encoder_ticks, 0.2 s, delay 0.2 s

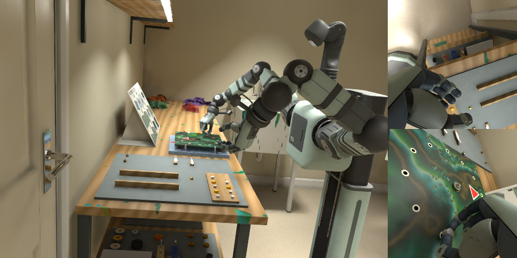R joints 151 45 -39 88 -34 -42 -76, 420 -489 53, -2 -1 -100, 73 69 -2, 2, tips 15 27 90, 15 47 92, 6 38 53, -8 36 47. L joints 145 72 68 92 84 -38 66, 473 334 268, 56 -79 -24, 14 -19 97, 25, tips 12 -21 105, 18 -58 106, 4 -58 106, -10 -58 102. Torso joints 622. Base. Camera 622 1200 500, -8 -97 -24, -99 5 9
3772,2559,1602,3055,1659,1574,1185,2,15,27,90,15,47,92,6,38,53,-8,36,47,3703,2869,2817,3100,3009,1612,2794,25,12,-21,105,18,-58,106,4,-58,106,-10,-58,102,622,0,0,2048

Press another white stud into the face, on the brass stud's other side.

3768,2561,1604,3055,1660,1576,1184,0,17,35,86,17,39,87,6,38,53,-8,35,48,3703,2869,2817,3100,3009,1612,2794,25,12,-20,105,18,-58,106,4,-58,106,-10,-58,102,622,0,0,2048
